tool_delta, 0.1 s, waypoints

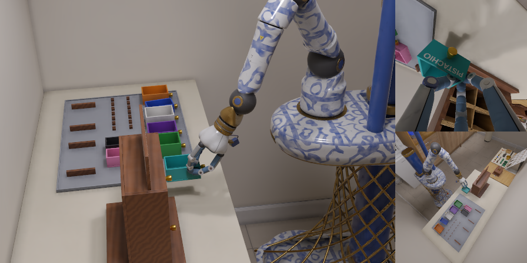R -39 964 1445, -56 82 -8, 14 0 -99, 0, tips 0 -11 146, 5 4 145, -5 3 146. Base. Camera 1871, -1 50 86, 100 3 0

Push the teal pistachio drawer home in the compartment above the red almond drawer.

R503561479500501500520t500521488i475485480m524486479 B500500500
